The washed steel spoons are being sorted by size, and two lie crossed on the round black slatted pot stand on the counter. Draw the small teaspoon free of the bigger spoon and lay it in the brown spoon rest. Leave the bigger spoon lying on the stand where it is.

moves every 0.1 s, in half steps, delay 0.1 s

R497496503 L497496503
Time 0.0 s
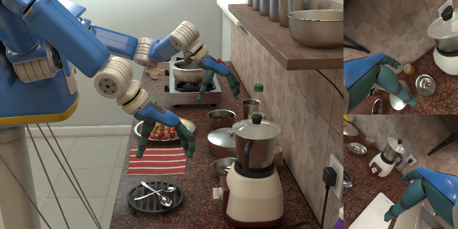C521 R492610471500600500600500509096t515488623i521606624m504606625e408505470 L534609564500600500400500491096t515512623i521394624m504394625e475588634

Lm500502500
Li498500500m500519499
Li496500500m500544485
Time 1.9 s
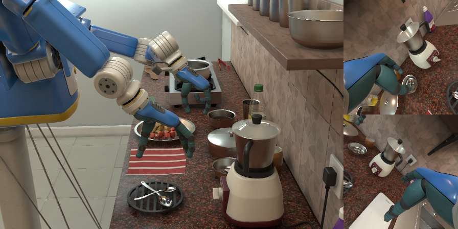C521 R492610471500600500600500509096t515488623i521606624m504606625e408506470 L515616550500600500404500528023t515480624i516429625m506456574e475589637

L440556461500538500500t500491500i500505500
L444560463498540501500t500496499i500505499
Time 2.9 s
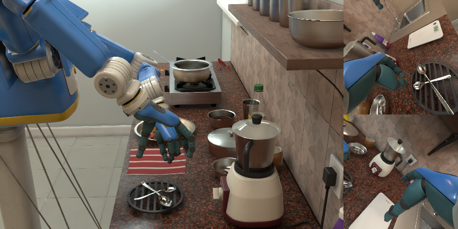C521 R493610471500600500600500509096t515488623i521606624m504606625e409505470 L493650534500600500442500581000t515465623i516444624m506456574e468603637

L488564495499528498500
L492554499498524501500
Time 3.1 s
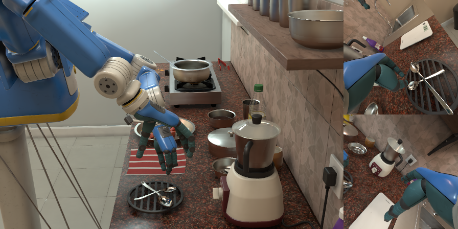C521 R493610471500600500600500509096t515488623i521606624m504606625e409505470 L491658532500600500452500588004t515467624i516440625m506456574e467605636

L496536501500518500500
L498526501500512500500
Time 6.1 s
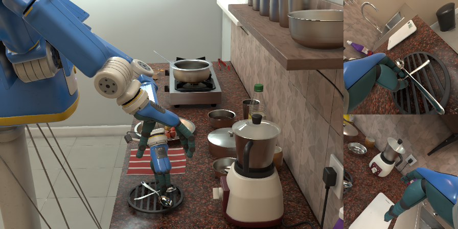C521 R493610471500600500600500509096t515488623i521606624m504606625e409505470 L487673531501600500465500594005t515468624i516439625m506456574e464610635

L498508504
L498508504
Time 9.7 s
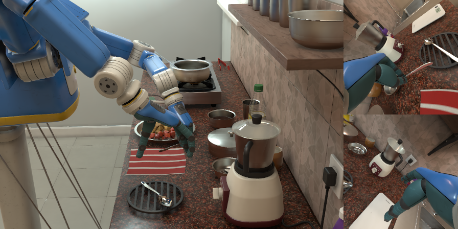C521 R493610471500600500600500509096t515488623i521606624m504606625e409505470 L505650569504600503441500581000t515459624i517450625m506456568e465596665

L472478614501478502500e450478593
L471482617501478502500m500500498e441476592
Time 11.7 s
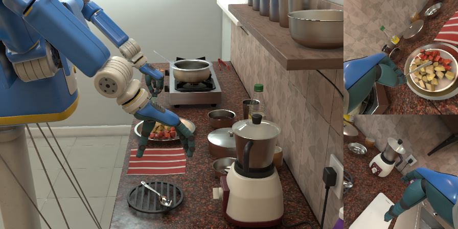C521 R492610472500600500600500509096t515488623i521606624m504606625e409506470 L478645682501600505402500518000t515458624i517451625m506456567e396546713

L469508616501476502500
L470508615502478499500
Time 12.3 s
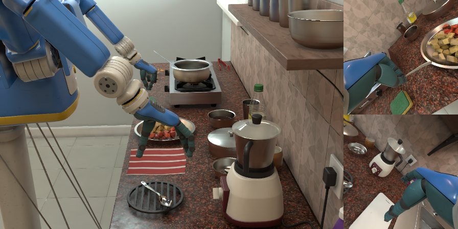C521 R492610472500600500600500509096t515488623i521606624m504606625e409506470 L470648716499600505400499495000t515458624i517451625m506456567e391538711

L478520583502482499500
L482524566503486500500
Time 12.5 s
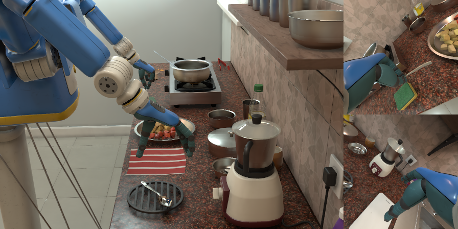C521 R492610472500600500600500509096t515488623i521606624m504606625e409506470 L467650725499600505401499488000t515458624i517451625m506456567e391539711

L488522549503490500500
L493520526500492500500t502496499i501504499
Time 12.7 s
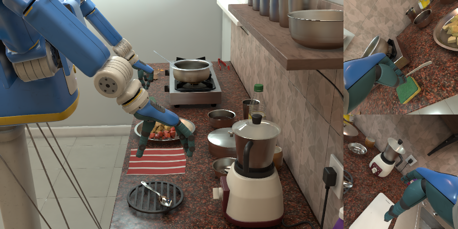C521 R492610472500600500600500509096t515488623i521606624m504606625e409506470 L465653732498600505401499483000t515458624i517451625m506456567e391541712

L497514513
hold
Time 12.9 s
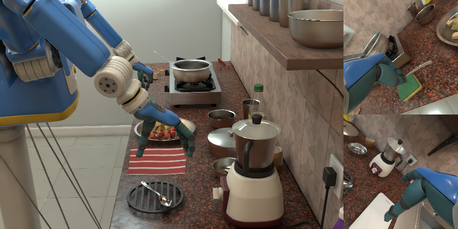C521 R492610472500600500600500509096t515488623i521606624m504606625e409506470 L465655734498600505402499481000t515458624i517450625m506456567e392543712

hold
Lt500495499i500503499
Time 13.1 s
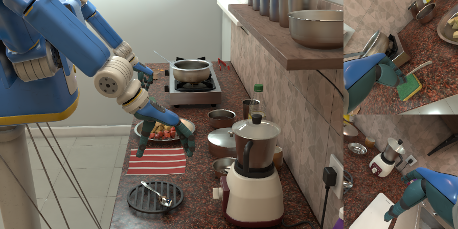C521 R493610472500600500600500509096t515488623i521606624m504606625e409506470 L465656734498600505402499481000t516459625i517451625m506456567e392544713

Lm500500501
hold
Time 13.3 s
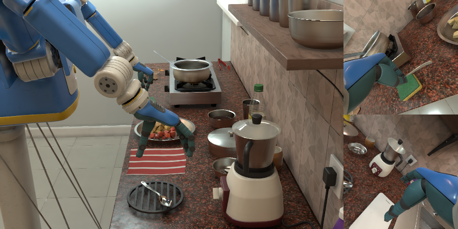C521 R492610472500600500600500509096t515488623i521606624m504606625e409506470 L465656734498600505402499481000t516459625i517451625m506456567e392544713

Lt500494498
B500502500
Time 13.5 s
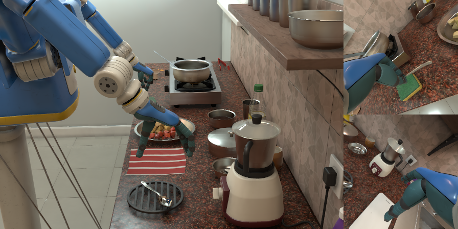C521 R492610472500600500600500509096t515488623i521606624m504606625e409506470 L465656734498600505402499481000t515459625i517450625m506456568e392544713

Li501505498 B501506500
B501513500
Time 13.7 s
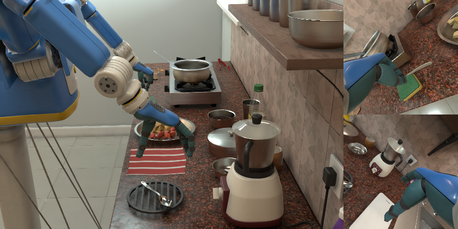C521 R492610472500600500600500509096t515488623i521606624m504606625e409506470 L465656735498600505402499481000t514459625i517450625m506456568e392544713

B502521500
B503529500
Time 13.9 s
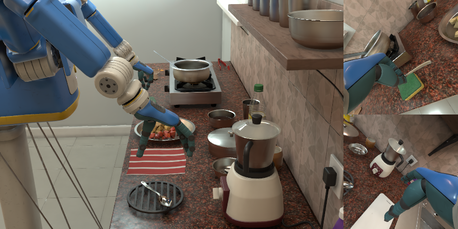C521 R493611474500600501600500509096t515488623i521606624m504606625e409506472 L465655737498600506402499481000t514459625i517450625m506456568e392544715

B503536500
B503542500
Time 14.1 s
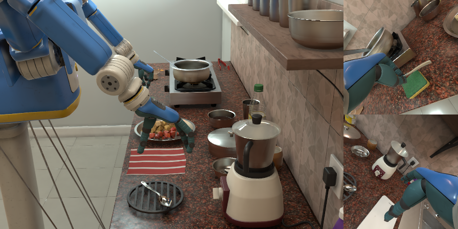C521 R493611480500600501600500509096t515488623i521606624m504606625e409505478 L465655743498600506402499481000t514459625i517450625m506456568e392544721

B504548500
B505553500
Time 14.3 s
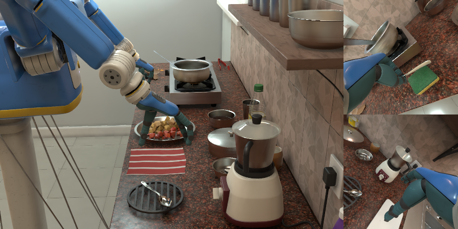C521 R492610491500600500600500509096t515488623i521606624m504606625e409505487 L465656754498600505402499481000t514459625i517450625m506456568e392544730

B506557500
B506561500
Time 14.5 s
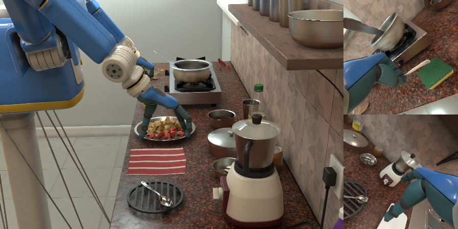C521 R492610500500600500600500509096t515488623i521606624m504606625e409505498 L465656762498600505402499481000t514459625i517450625m506456568e392544741

B506565500
B506569500
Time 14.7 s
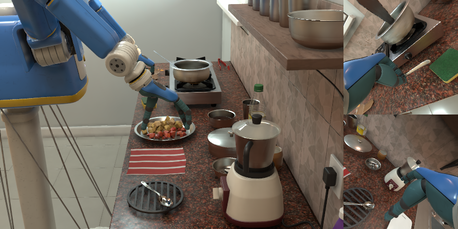C521 R493610516500600500600500509096t515488623i521606624m504606625e409505511 L465656779498600505402499481000t514459625i517450625m506456568e392544754

B506572500
B507573500
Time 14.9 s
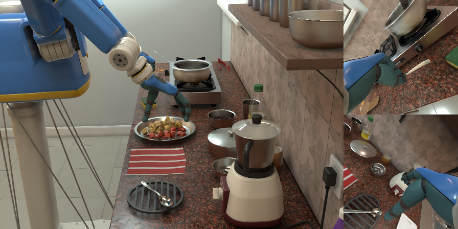C521 R493611531500600500600500509096t515488623i521606624m504606625e409505526 L465655794498600505402499481000t514459625i517450625m506456568e392544768

B507573500
B507574500
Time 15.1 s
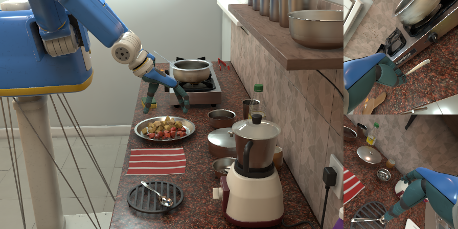C521 R492610543500600500600500509096t515488623i521606624m504606625e409505541 L465656806498600505402499481000t514459625i517450625m506456568e392544784

B506572500
B506570500
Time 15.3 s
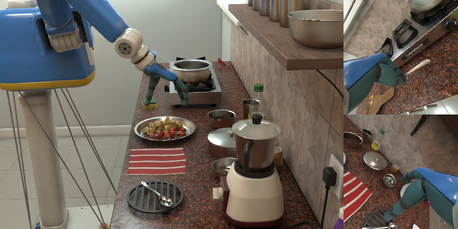C521 R493610563500600500600500509096t515488623i521606624m504606625e409506557 L465656826498600505402499481000t514459625i517450625m506456568e392544800

B506568500
B506566500
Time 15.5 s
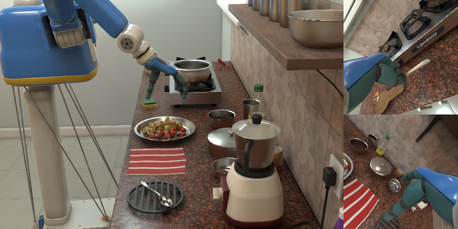C521 R492610578500600500600500509096t515488623i521606624m504606625e409506572 L465656841498600505402499481000t514459625i517450625m506456568e392544815

B506563500
B506557500
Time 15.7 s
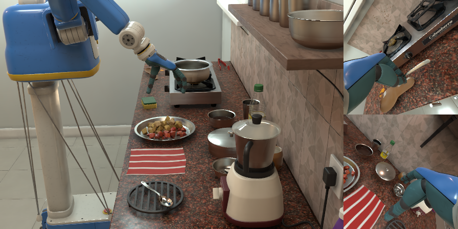C521 R492610592500600500600500509096t515488623i521606624m504606625e409506587 L465656855498600505402499481000t514459625i517450625m506456568e392544830

B505552500
B504548500
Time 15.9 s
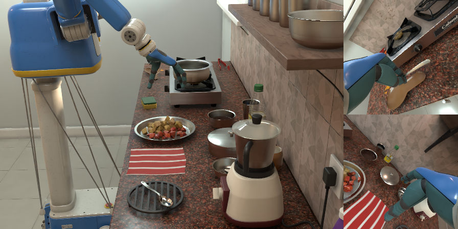C521 R492610605500600500600500509096t515488623i521606624m504606625e409506599 L465656867498600504402499481000t514459625i517450625m506456568e392544842

B503542500
B503535501
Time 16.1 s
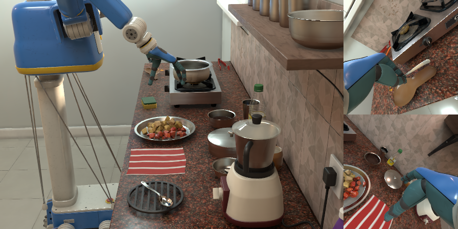C521 R492610615500600500600500509096t515488623i521606624m504606625e409506610 L465656877498600505402499481000t514459625i517450625m506456568e392544853

B503529501
Lt502494498m500500499 B502522500
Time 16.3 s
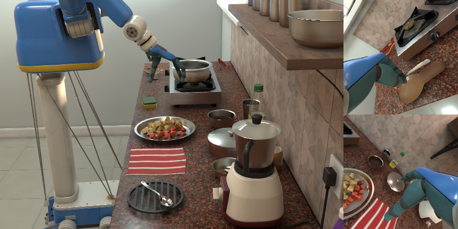C521 R492610622500600500600500509096t515488623i521606624m504606625e409506617 L465656885498600505402499481000t514459625i517450625m506456568e392544861

B501514499
B501507500
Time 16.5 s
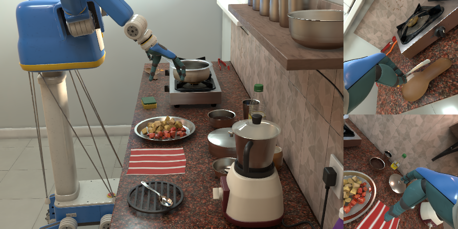C521 R492610626500600500600500509096t515488623i521606624m504606625e409506622 L465656889498600505402499481000t514459625i517450625m506456568e392544866

hold
Lt502493498i501506498
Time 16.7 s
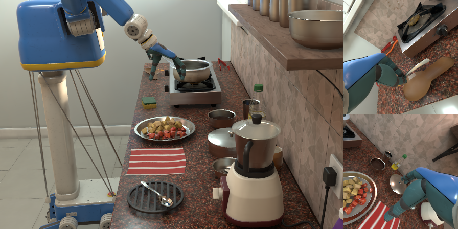C521 R492610627500600500600500509096t515488623i521606624m504606625e409506624 L465656890498600505402499481000t514459624i517450625m506456567e392544867

hold
hold
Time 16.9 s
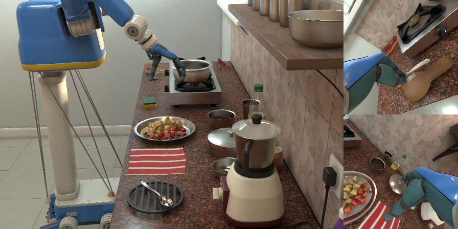C521 R493610627500600500600500509096t515488623i521606624m504606625e409506624 L465656889498600505402499481000t514459624i517450625m506456567e392544867

Lm500500499
hold
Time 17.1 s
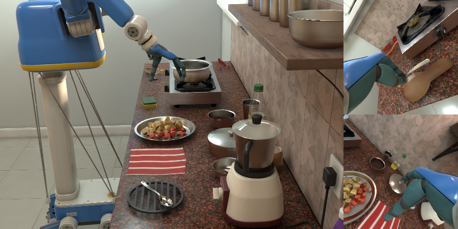C521 R493610626500600500600500509096t515488623i521606624m504606625e409506624 L465656889498600505402499481000t514458624i517450625m506456567e392544867

hold
hold
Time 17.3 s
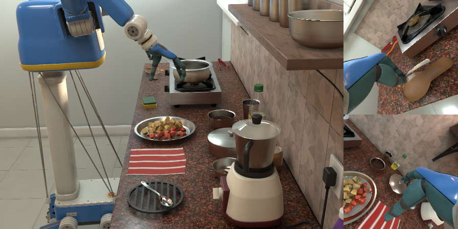C521 R493610627500600500600500509096t515488623i521606624m504606625e409505625 L465656889498600505402499481000t514458624i517450625m506456566e392544867

hold
L500508490504498502500
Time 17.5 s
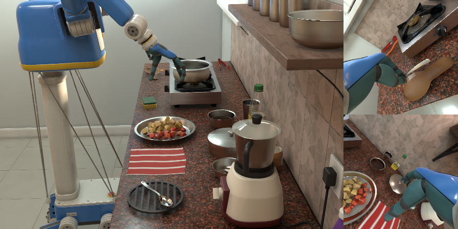C521 R492610627500600500600500509096t515488623i521606624m504606625e409505625 L465656890498600505402499481000t514458624i517450625m506456566e392544867

L503520485510494502500
L504534483514490501500
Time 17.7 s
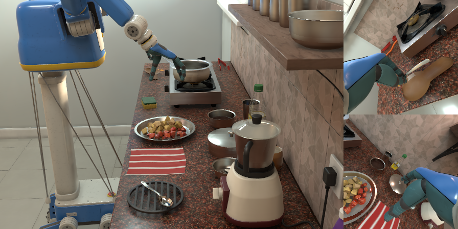C521 R492610627500600500600500509096t515488623i521606624m504606625e409505625 L465657889497600506402498480000t514458624i517450625m506456566e392544868

L504542489518488500500
L502550490520488502500
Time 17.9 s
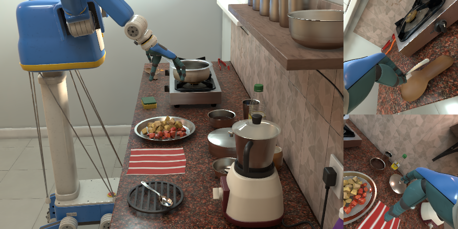C521 R492610627500600500600500509096t515488623i521606624m504606625e409506625 L465661887496599511403499476000t514458624i517450625m506456566e392547868

L502550493519486505500e498564510
L501544494517488504500e498560507
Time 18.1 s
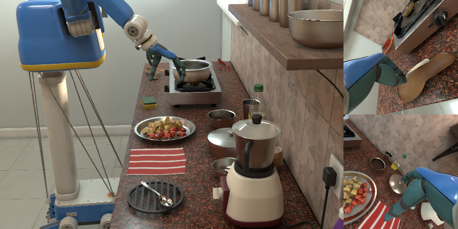C521 R492610627500600500600500509096t515488623i521606624m504606625e409506625 L466665887495599516404500473000t514458624i517450625m506456566e393552869

L497536497514490504500e501548504
Re498502501 L499526496510494502500
